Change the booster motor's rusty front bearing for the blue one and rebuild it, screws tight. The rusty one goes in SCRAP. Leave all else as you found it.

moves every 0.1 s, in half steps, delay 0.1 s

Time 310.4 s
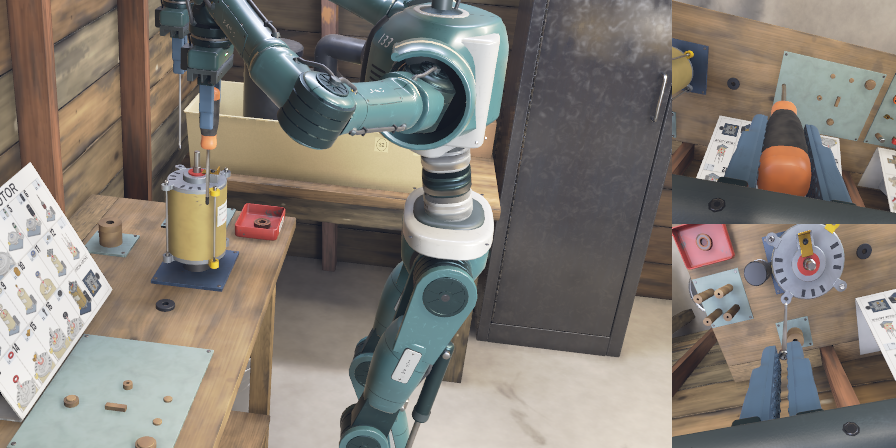C526 R434625673500600500489500401008e487578724 L460620582499600500489500401029e504591527

hold
R499510502
R499522502
R499530502
R499532502
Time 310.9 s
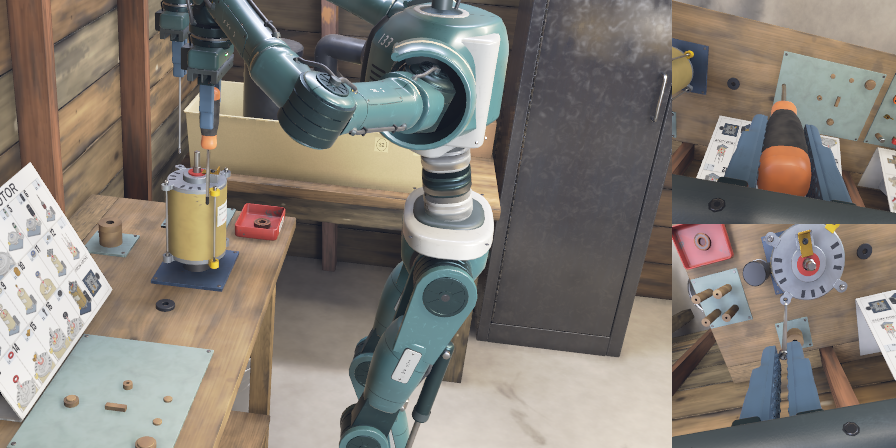C526 R434627673500600500489500401008e487579725 L460620582499600500489500401029e504591527

R502528501
R502524501
R499518502
R500514500
hold
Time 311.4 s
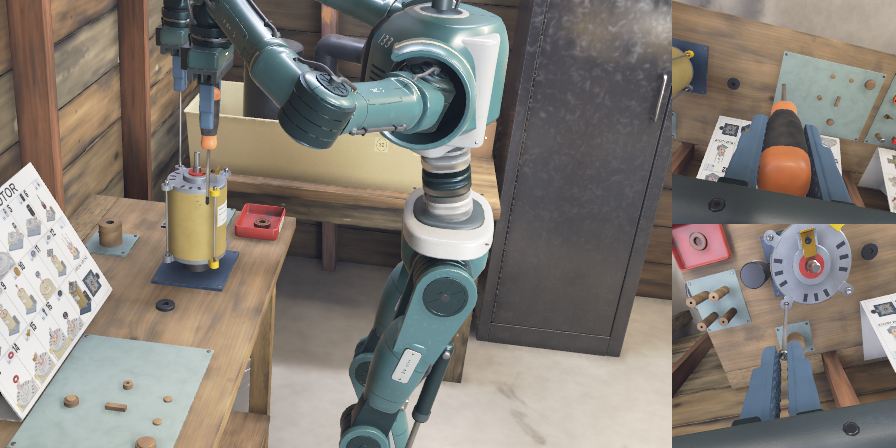C526 R434634673500600500489500401008e487583726 L460620582499600500489500401029e504591527

R500502500
hold
hold
R500508500
R500520500
R500540500e498510501
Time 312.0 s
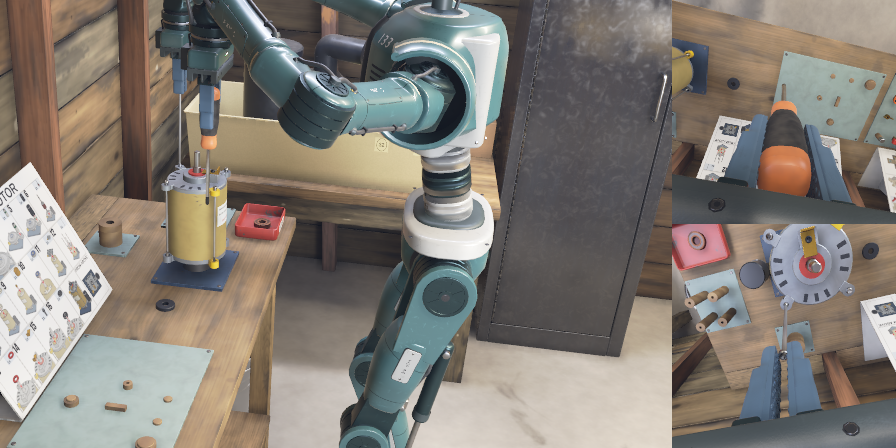C526 R434636673500600500489500401008e486584726 L460620582499600500489500401029e504591527

R500554500
R500562500
R500560500
R500546500
R500528500
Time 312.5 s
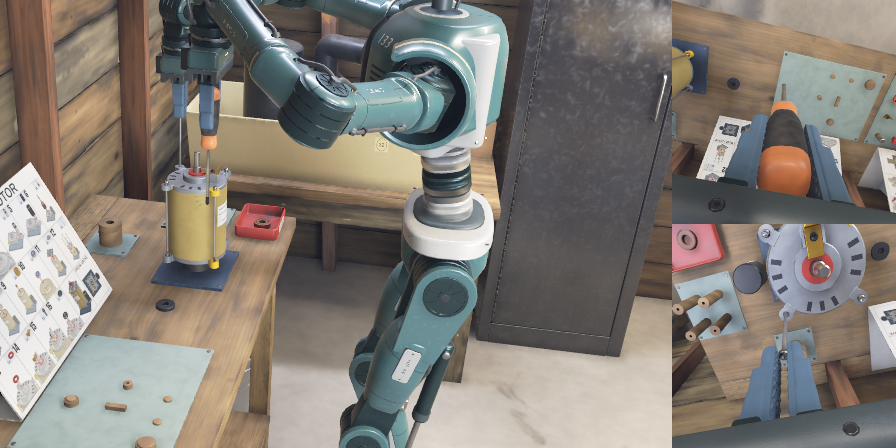C526 R434649673500600500489500401008e485589727 L460620582499600500489500401029e504591527

R500512500
R500504500500498500500
hold
hold
R500504500
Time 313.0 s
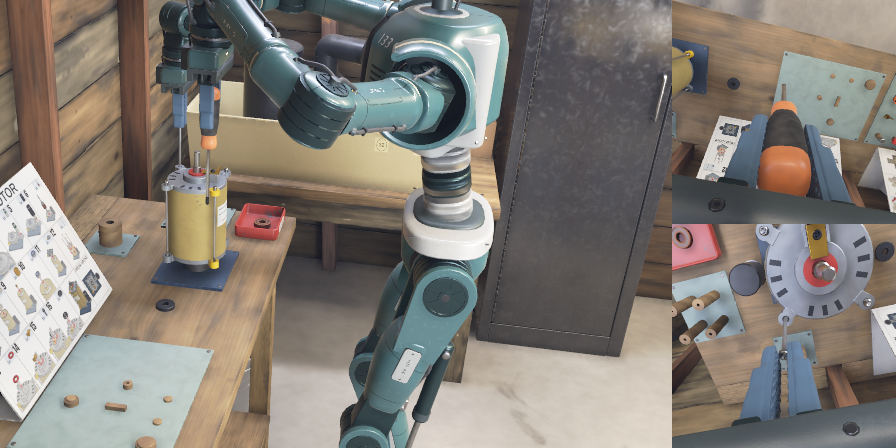C526 R434653673500600500489500401008e485591727 L460620582499600500489500401029e504591527

R498512499
R498526499
R498540499
R500558500
R500570500e495532496
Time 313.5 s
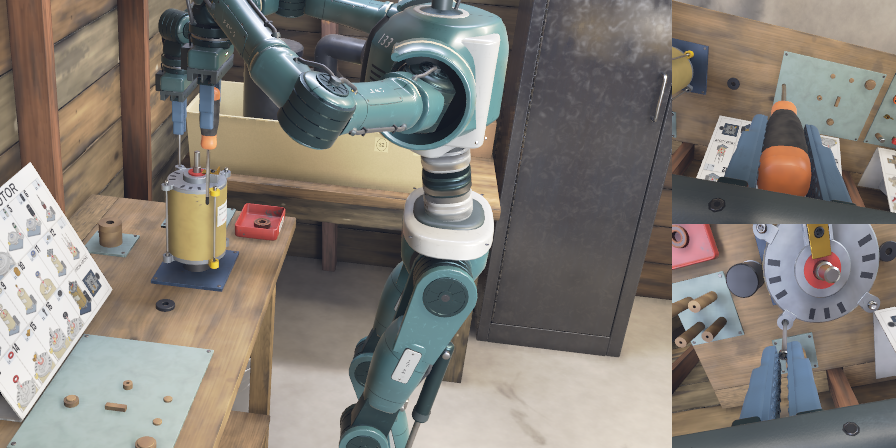C526 R433658673500600500489500401008e484594727 L460620582499600500489500401029e504591527

R500566500e495528495
R500554500e497520495
R502540501e500518500
R500526500500502500500
R500512500500508500500
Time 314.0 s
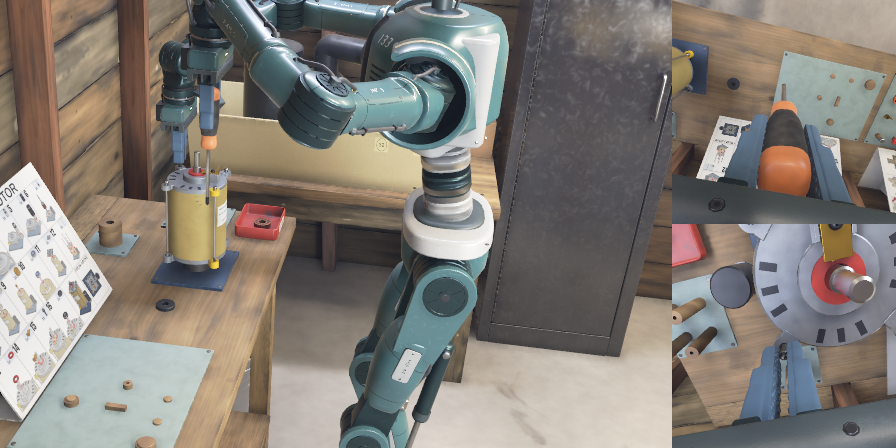C526 R433673673500600500489500401008e483601726 L460620582499600500489500401029e504591527

R500504500500516500500
R500504500500526500500
R500504500500532500500
R500504500499530502500
R500504500499524502500
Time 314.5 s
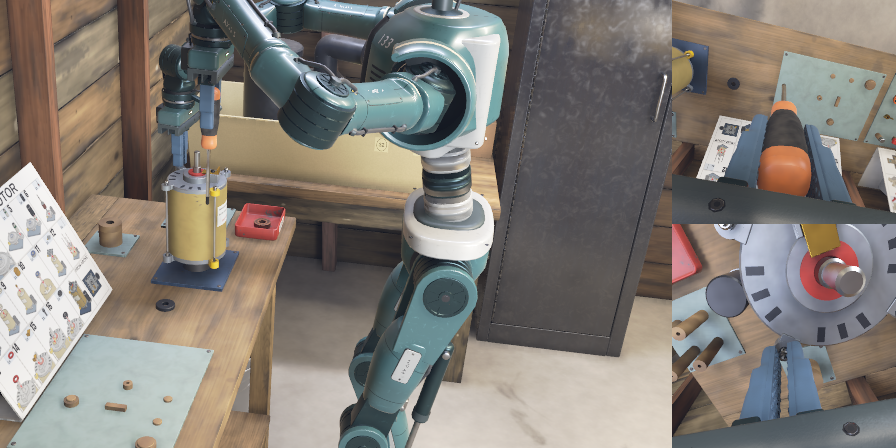C526 R433675673500600500472500404008e483602726 L460620582499600500489500401029e504591527

R500500500
R500494500
hold
hold
R500494500500502500500
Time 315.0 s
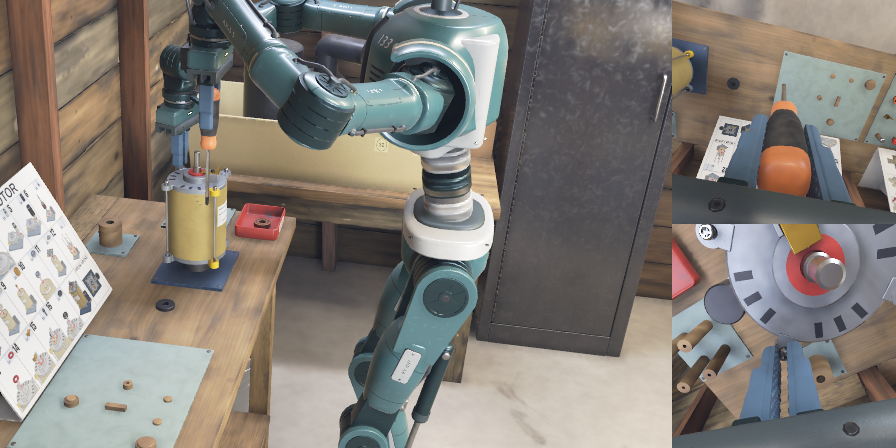C526 R433674673499600500463500407008e483602726 L460620582499600500489500401029e504591527

hold
hold
R500494500500500500517
hold
hold
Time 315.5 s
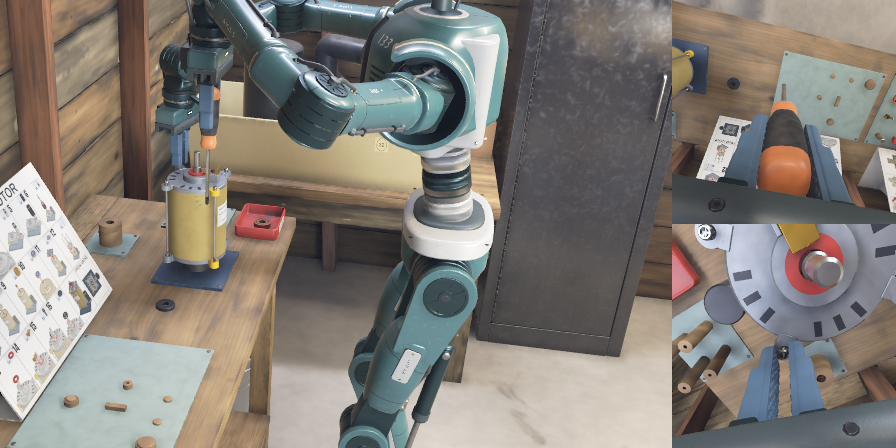C526 R433674673499600500462500408015e483602726 L460620582499600500489500401029e504591527

hold
R502500501 L500498500
R502488501 L500490500
R500472500 L500484500500498500500
R500444500e503468503 L500502500500484500500
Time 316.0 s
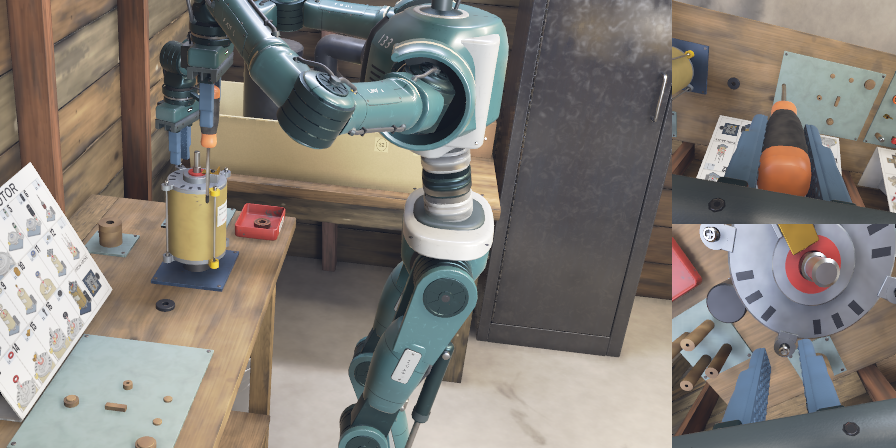C526 R434672673499600500462500408025e483601726 L460618582499600500489500401029e504591527

R503420503e505456505 L499526502500468500500
R514410518500498500500e516446525 L500542506500460500500
R529416537501494498500 L499544518500460500500
R547436561501492498500 L497538547502460501500
R561460578501490498500 L495530576500460500500
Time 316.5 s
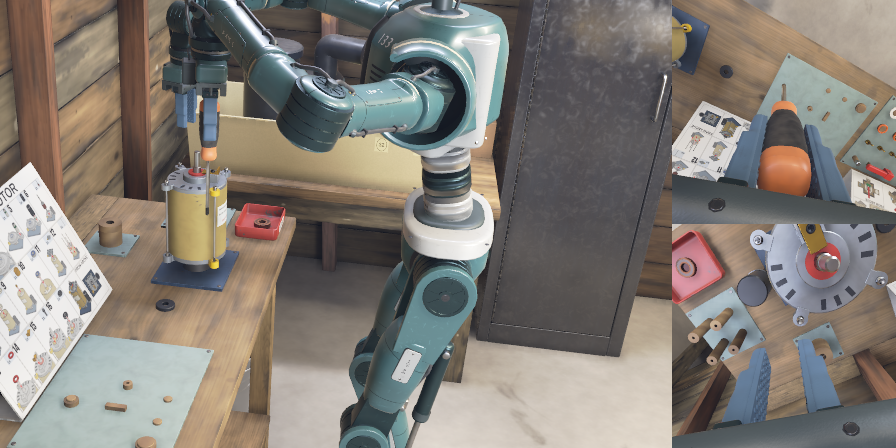C526 R438652678500600500465500406025e487590732 L460626584500600499519499402029e503592527

R565474587498488499500 L494516602500460500500
R567478587498488499500 L493504621500460500500e427472575
R567478586501488498500 L492500633502458501500e424470593
R567478586501488498500 L492500639502458501500e428468607
R567478586501488498500 L492500637502460501500
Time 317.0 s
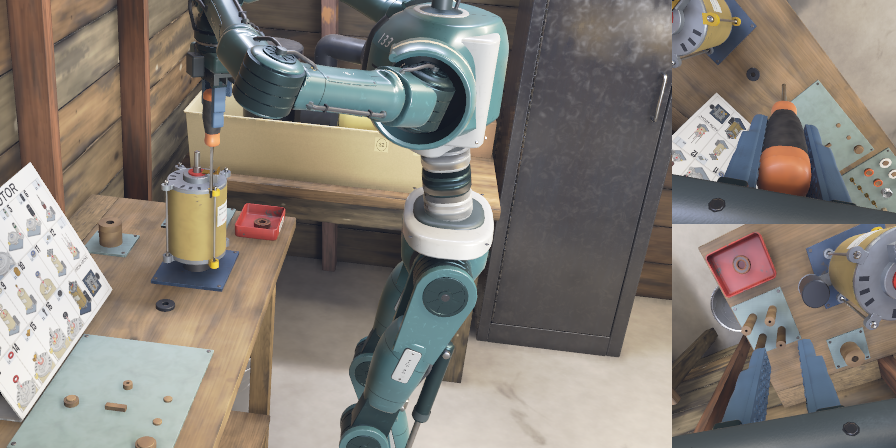C526 R455644701499600500475500403025e502586755 L458630614500600499554499416029e486588543

R569478588501490498500 L492498631502460501500
R569478588501490498500e591506561 L493502612502458501500
R567478586501488498500 L495508590502458501500
R563478578501488498500 L496510557502460501500
R557480570501490498500 L496514530502460501500
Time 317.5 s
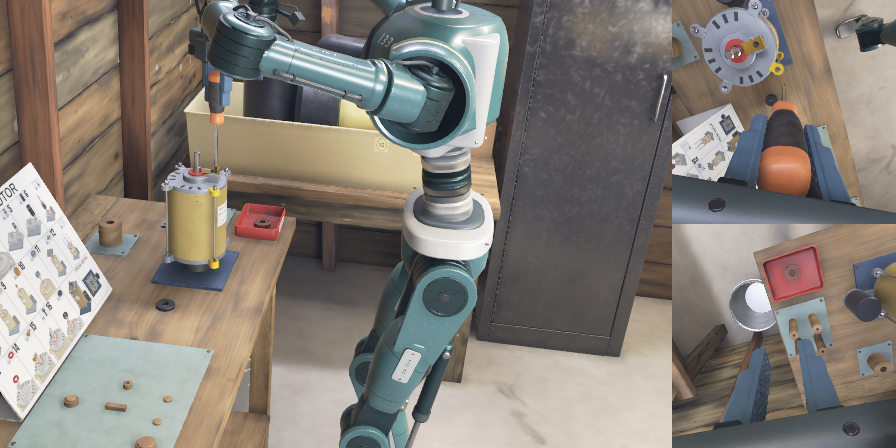C526 R472638723499600500485500401025e525588773 L456631644500600499581499441029e474583570

R541486553501492498500 L497514510500460500500
R526492534 L498514499500462500500
R512496516501498498500 L498508499500476500500
hold
L500500500500498500500
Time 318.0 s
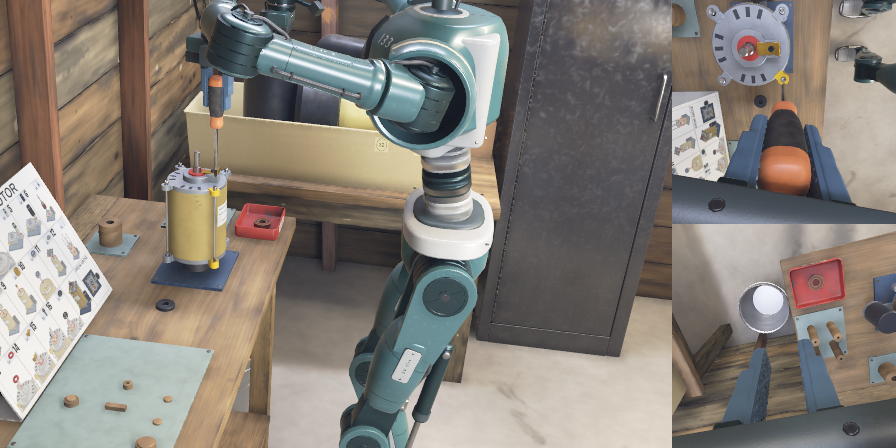C526 R480636733499600500489500401025e539592779 L455634646500600499594499467029e473583573

hold
hold
L499514498
L499526498
L499528498
L498520499
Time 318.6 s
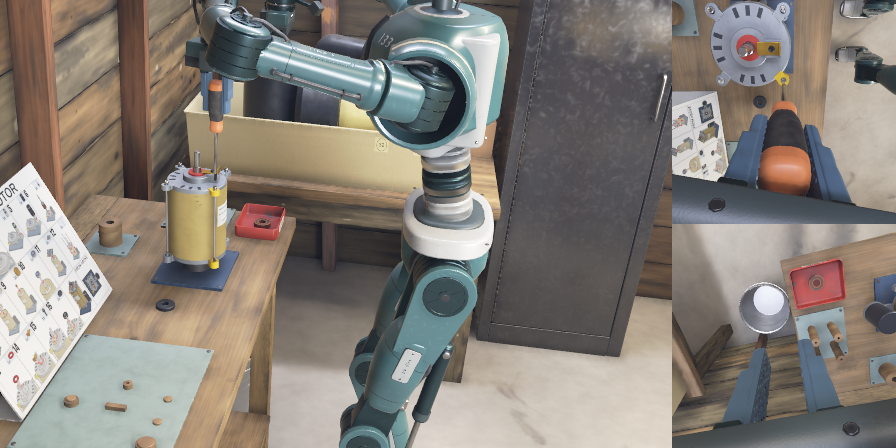C526 R480636733500600500489500401025e538592779 L455637646500600499594499467029e472585573

L499516502e500500500
L500514500500508500500
L500514500500550500500
L500514500500594500500
L500514500500618500500
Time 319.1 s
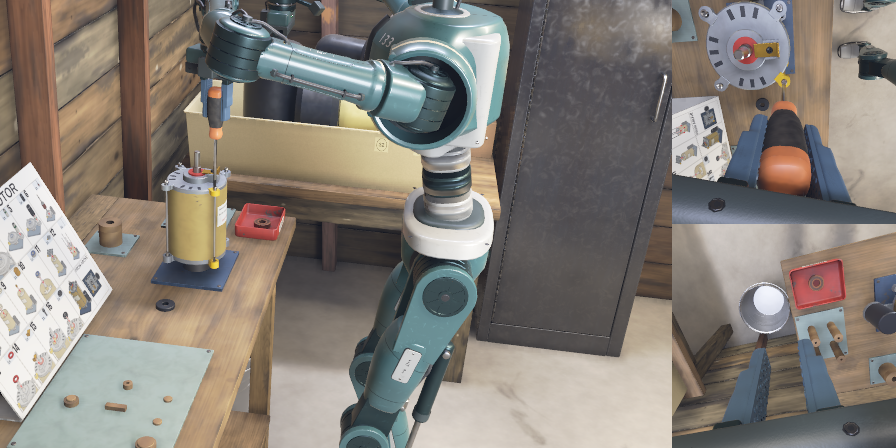C526 R480636733499600500489500401025e538592779 L455639646500600499589500454029e472586573

L500514500500624500500e497518497
L500514500499624498500e497516495
L500514500499624498500e497518495
L501514498499624498500e498520493
L501514498498624499500e498520493
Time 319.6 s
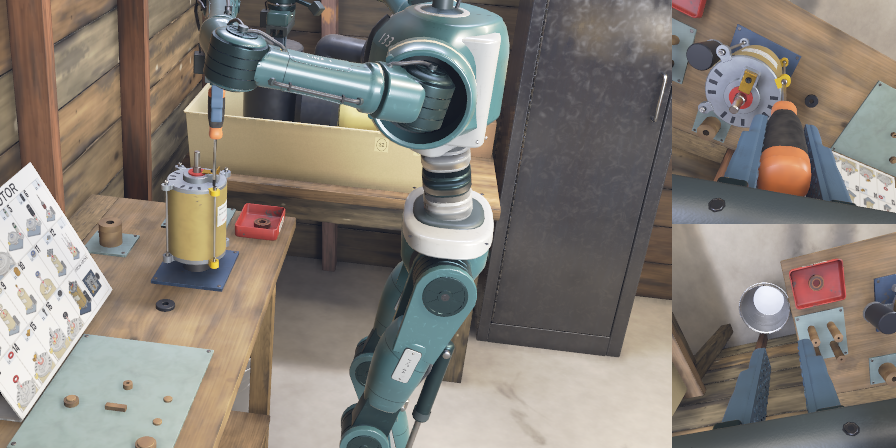C526 R480636733499600500489500401025e538592779 L455639646499600500501500400029e471589573

L501514498498624499500e499514498
L499514498498624499500
L499514498498622499500
L499514498496624499500
L499514498496624501500e498512501
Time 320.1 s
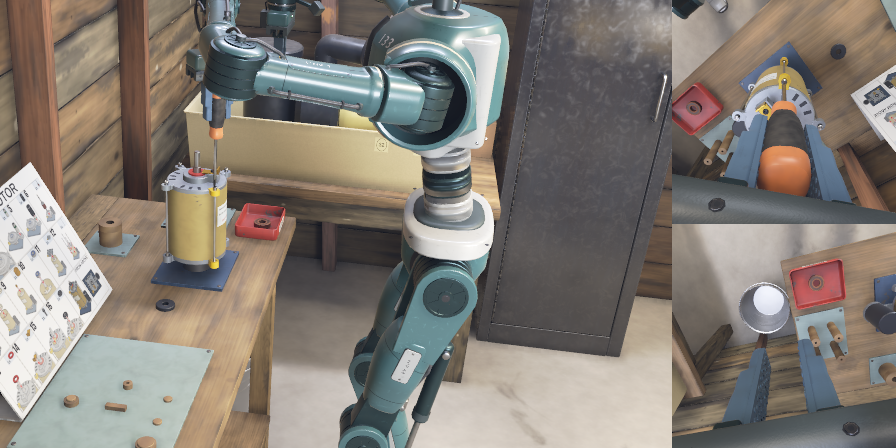C526 R480636734499600500489500401025e538592779 L455639646499600502411500454029e471592572

L499514498498624501500e498512499
L497514497498622501500e498514501
L496514499498622501500e498514501
L496514499498624501500e499508504
L496514499498624501500
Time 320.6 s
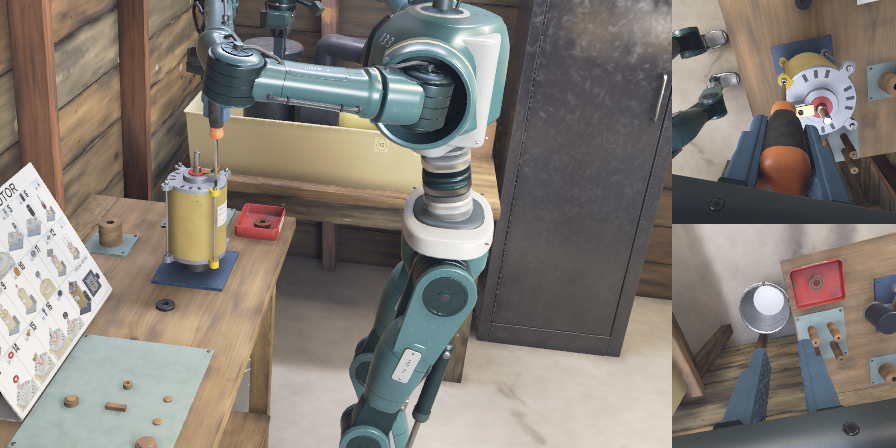C526 R480636733499600500489500401025e538592779 L455639645500600502419499559029e471595572

L496514499498624501500
L496514499499624504500
L498514499499624504500e498512499
L496514501499622502500e499504502
Re502496501 L496514501499622502500
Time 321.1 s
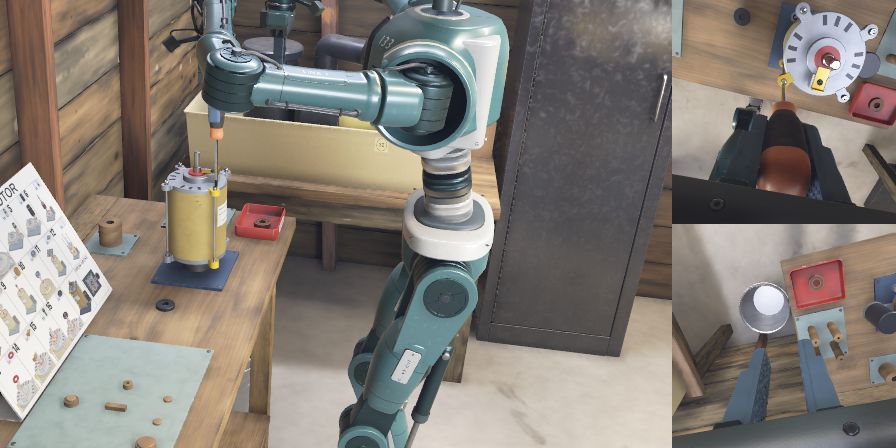C526 R480635733499600500489500401025e538592779 L455639645501600501517499598029e470597573

R498502501 L498514501499616502500
L498514501499574502500
L498514499501530502500
hold
hold
